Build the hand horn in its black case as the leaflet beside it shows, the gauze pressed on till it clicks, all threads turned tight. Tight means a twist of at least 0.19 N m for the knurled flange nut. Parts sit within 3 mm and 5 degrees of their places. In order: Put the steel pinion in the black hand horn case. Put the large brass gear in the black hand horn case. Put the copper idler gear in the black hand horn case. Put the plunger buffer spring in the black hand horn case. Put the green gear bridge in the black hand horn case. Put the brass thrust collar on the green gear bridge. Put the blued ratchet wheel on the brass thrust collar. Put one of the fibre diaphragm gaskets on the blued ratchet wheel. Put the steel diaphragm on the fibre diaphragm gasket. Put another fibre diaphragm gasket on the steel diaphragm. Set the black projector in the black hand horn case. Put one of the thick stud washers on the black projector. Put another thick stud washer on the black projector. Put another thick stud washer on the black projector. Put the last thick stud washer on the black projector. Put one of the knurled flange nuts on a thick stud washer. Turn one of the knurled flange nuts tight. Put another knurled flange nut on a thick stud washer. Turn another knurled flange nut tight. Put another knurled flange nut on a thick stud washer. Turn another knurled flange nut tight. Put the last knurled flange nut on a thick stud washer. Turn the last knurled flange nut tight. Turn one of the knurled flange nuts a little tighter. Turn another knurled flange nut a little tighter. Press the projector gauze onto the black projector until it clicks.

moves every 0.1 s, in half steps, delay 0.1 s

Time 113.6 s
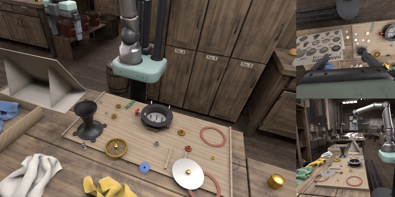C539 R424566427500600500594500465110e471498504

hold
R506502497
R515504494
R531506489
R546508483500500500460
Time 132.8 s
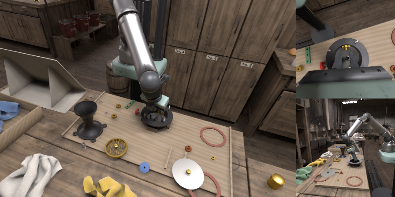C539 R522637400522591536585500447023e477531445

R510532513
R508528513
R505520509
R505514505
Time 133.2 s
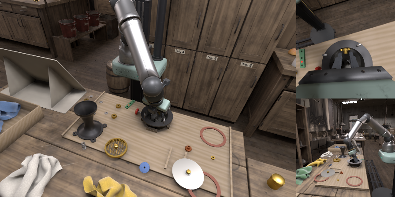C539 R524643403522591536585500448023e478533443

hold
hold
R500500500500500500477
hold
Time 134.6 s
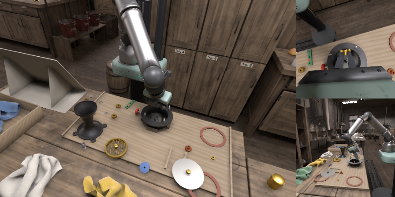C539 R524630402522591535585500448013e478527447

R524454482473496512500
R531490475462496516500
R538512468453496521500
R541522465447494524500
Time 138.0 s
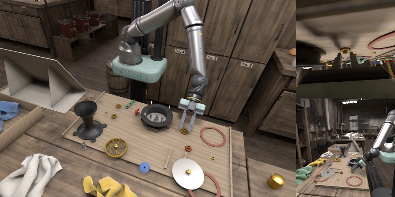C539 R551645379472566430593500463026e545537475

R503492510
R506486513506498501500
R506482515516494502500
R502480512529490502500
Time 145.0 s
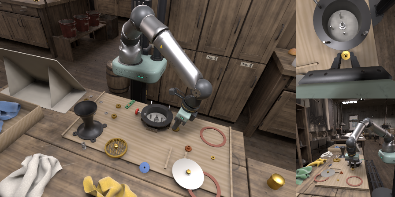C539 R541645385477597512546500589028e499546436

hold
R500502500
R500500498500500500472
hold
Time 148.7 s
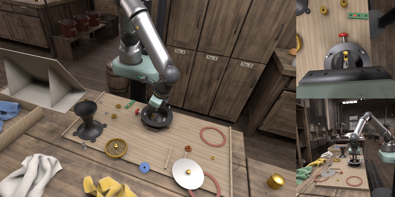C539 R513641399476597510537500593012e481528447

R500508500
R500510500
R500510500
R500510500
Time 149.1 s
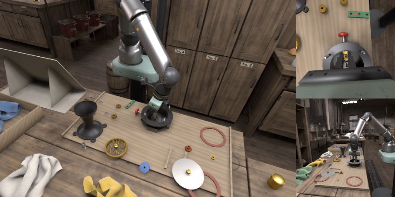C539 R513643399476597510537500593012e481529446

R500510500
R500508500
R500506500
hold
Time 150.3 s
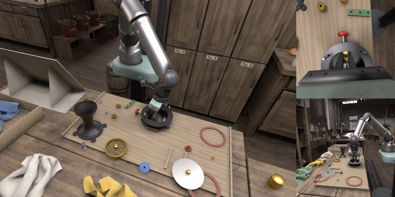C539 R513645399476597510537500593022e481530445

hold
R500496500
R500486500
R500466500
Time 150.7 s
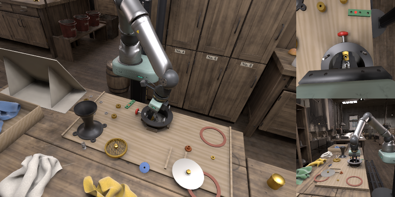C539 R513645399476597510537500593018e481530445

R500438500
R505418495500496498500
R514418484502490498500
R529436467501480496500
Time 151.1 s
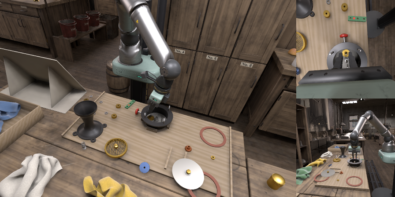C539 R513632398476597509536500593018e480524451

R553468446501464494500
R570496429503452491509
R579514417502448490500
R580518415500444490500
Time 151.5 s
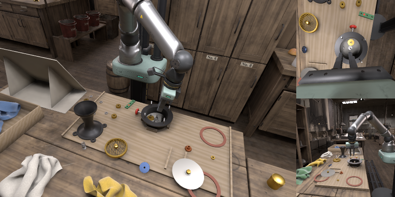C539 R526624385480598504506497600027e485532444

R582520415499442492500
R580522415497444494500
R573528422495450495500
R561534436495458495500
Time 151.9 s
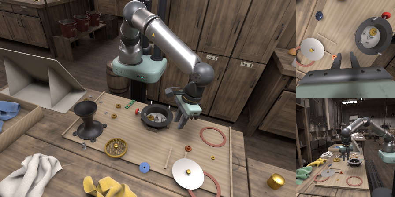C539 R542627368485599498469497595027e494545436

R540544458497472496500
R523548476498484498500
R510540488
R503526495498498500500
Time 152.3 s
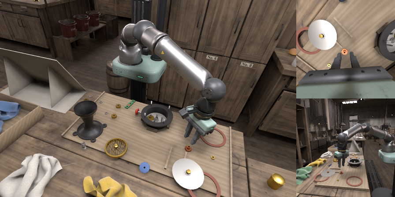C539 R551636358488599494448499585027e502559431

hold
R500502500
hold
hold
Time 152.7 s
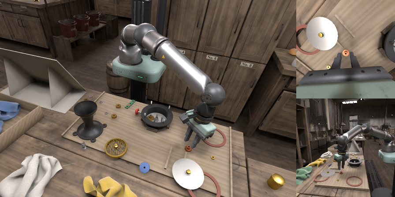C539 R551640358488599493447500585027e503561430

hold
R500508500
R500516500
R500526502
R500530502e495518493
R500528500
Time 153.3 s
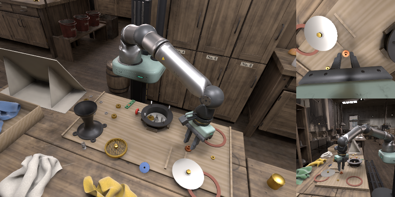C539 R552644358488599493447500585027e502564429

R500520498
hold
R500502500
R498500500500500500473
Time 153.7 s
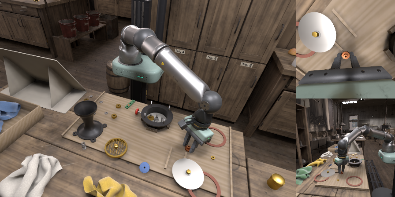C539 R552647358488599493447500585027e502565429

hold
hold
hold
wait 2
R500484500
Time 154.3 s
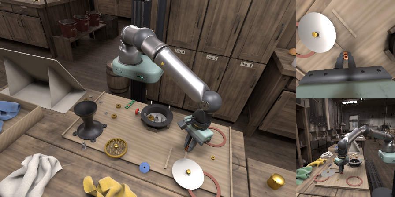C539 R551647358488599493447500585012e502565429

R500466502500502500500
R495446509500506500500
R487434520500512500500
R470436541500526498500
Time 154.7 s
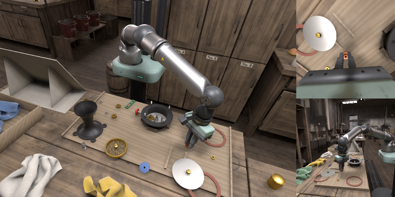C539 R551640359488599493449500586013e501561430

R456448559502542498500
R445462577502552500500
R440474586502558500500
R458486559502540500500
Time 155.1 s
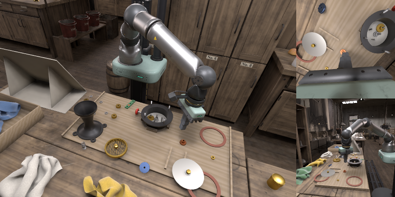C539 R541628373487599497481501598000e489538440

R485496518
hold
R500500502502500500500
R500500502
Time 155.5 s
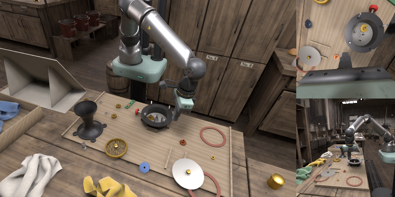C539 R537627378487599499493500600000e487536441

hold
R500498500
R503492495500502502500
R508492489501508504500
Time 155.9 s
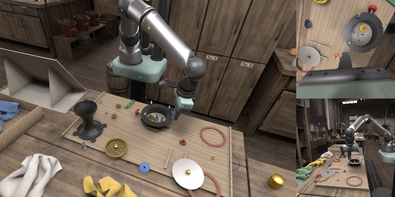C539 R537626378487599499493500600000e487536441

R522508472501520508500
R534526456502530512528
R540550454500534514500
R534562458500530514500
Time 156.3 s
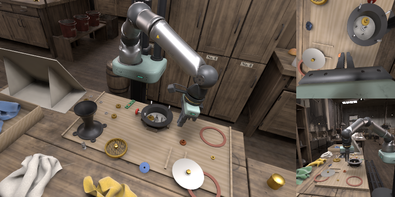C539 R544631370479598504514499599028e500549435

R522552472500520510500
R510534486
R501514496498502502500
hold
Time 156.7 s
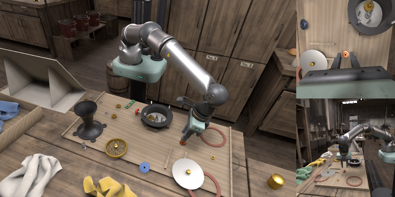C539 R547639366475597506523500597028e508560432

hold
hold
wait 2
R500506500
R500514500
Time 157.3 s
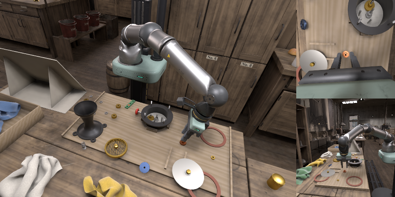C539 R547640366475597506523500597028e508561432

R500526498
R500530498
R500526498
R500518500
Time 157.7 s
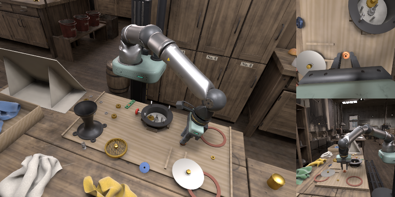C539 R547644366474596506523500597028e509563432

R500510500
hold
hold
R500500500500500500472
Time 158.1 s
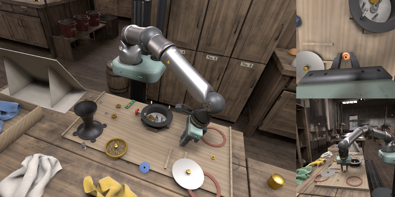C539 R546647366474597506523500597028e509564431

hold
R500500500
hold
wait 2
R500484500
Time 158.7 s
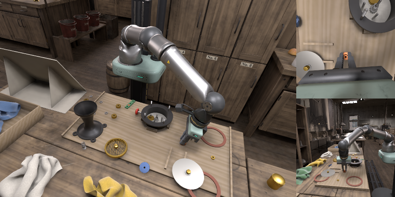C539 R547647366474597506523500597012e509564431

R498466500
R493444509
R487432520500502500500
R474434542500504500500
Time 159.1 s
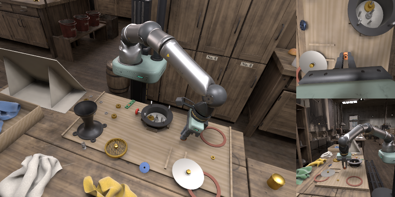C539 R546638367475597506523500597012e508559432

R459446563500504500500e440408531
R449458578502506500500
R444470585502506500500
R449490576502504500500
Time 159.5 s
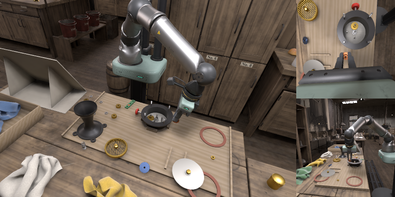C539 R536627382475597506527501596012e496540440

R454512559502504500500
R465538538
R475552520
R483546511
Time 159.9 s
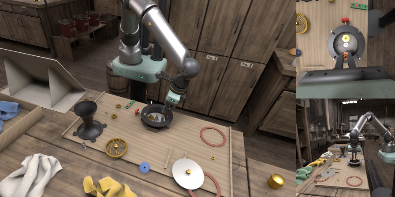C539 R527631393475597507529500596012e488529446

R490532503
R496516501
hold
hold
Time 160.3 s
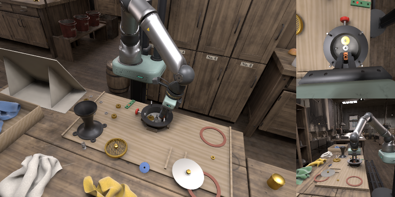C539 R525638394475597508529500596012e488531445

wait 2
R500502500
R500506500
R500508500
R500510500
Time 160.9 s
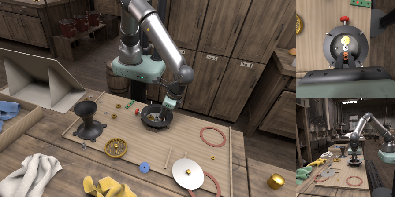C539 R525638394475597508529500596012e488531445

R500510500
R500510500
R500510500
R500510500
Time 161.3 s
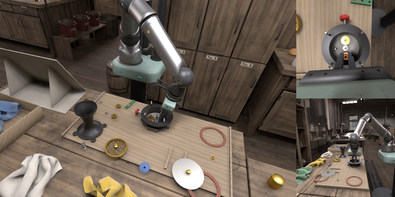C539 R525640394475597508529500596012e488533444

R500510500
R500510500
R500510500
R500510500
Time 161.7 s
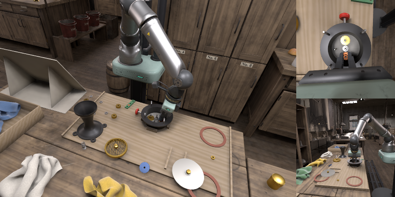C539 R525643394475597508529500596012e489534443

R500510500
R500510500
R500508500
hold
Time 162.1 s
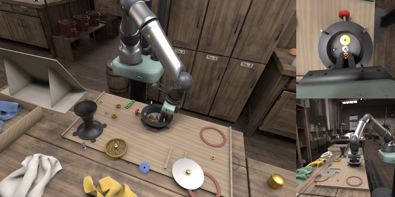C539 R525645394475597508529500596012e489535442

hold
R500500500
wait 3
R500500500500500500510
R500500500500500500505
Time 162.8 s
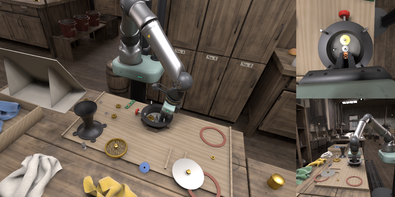C539 R525645394475597508529500596013e489535442

hold
hold
R500496500
R500488500
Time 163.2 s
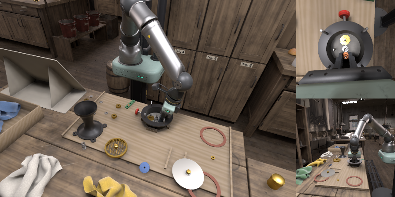C539 R525645394475597508529500596017e489535442

R498468500
R500438500
R495420497500504500500
R483418492498512498500
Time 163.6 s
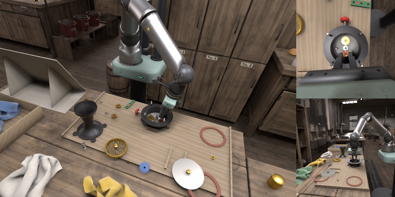C539 R525632394475597508530500595017e487529447

R461434484497522496500
R437464471497536496500
R417494458495550495510
R404510454495558495500
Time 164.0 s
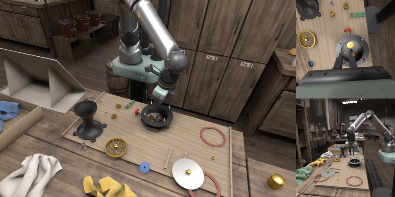C539 R514623389480597510550501587017e482525450

R400514452497560494500
R400518450499560496500
R398518451499560496500
R398518453500560498500
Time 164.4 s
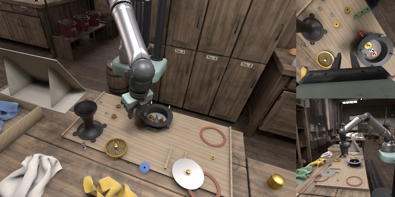C539 R489627377491598516586500550027e471530446

R398516453502562498500
R400516450504562499500
R398518451504560499500
R400520452506558499500
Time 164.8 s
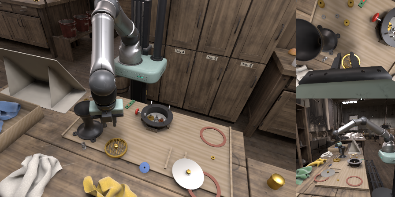C539 R469630367499598520599499511027e464538441

R407520457506554501500
R426528465506544501500
R448530475504532501500
R472528486502518502500
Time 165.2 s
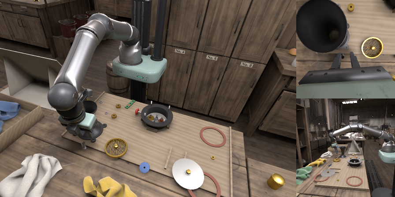C539 R449636358508597524596499471027e456559432

R489518494
R498508498
R500504500500500500500
hold
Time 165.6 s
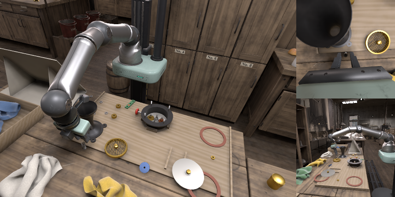C539 R448639357508597524595500468027e455562431

hold
hold
R500506500
R500514498
R500524498
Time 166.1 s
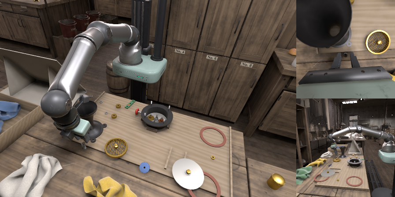C539 R448640357508597524595500468027e455563430

R500530498
R498526498
R498518500
R500508500
